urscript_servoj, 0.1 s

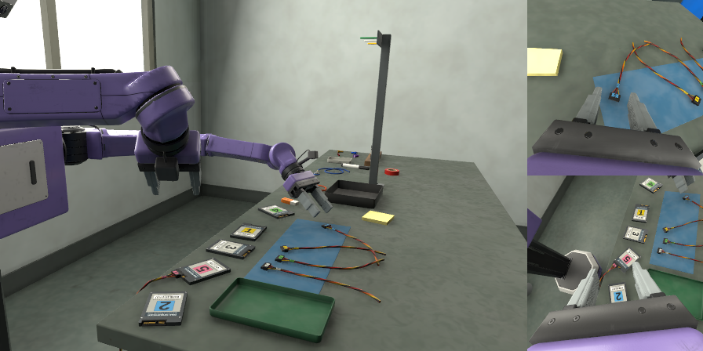R joints 122 19 59 58 18 -103 130, 565 -39 219, -24 61 -76, 93 37 0, 60. L joints 89 49 83 43 121 52 -66, 755 436 49, 70 -37 -61, -47 -89 0, 48. Torso joints 546. Camera 915 -652 409, -28 93 -24, 95 30 3
servoj([2.1375, 0.3307, 1.0275, 1.0082, 0.3159, -1.7944, 2.2677]) # right
rq_move(93) # right
servoj([1.5594, 0.8579, 1.4496, 0.7501, 2.1066, 0.9104, -1.1572]) # left
rq_move(126) # left
set_torso([0.546])

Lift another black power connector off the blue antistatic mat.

servoj([1.4824, 0.7665, 1.5178, 0.5885, 2.1812, 0.9987, -1.3812]) # left
rq_move(125) # left
